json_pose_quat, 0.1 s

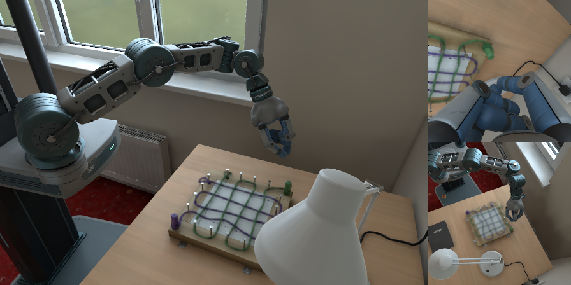R 695 148 173, 47 -26 -84, 73 -41 54, 0, tips 0 24 125, 8 0 156, 0 -17 91, -9 0 157. Base. Camera 670 -544 665, -21 79 -57, 97 25 0
{"arm": {"position": [0.695, 0.148, 0.173], "rotation": [0.244, 0.828, 0.485, 0.144], "gripper": 0.000, "thumb": [0.000, 0.024, 0.125], "index": [0.008, 0.000, 0.156], "middle": [0.000, -0.017, 0.091], "ring": [-0.009, 0.000, 0.157]}, "base": [0.000, 0.000, 0.000]}

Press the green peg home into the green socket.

{"arm": {"position": [0.678, 0.156, 0.201], "rotation": [0.257, 0.825, 0.481, 0.151], "thumb": [0.000, 0.029, 0.120], "index": [0.007, 0.000, 0.156], "middle": [0.000, -0.022, 0.091], "ring": [-0.007, 0.000, 0.156]}}
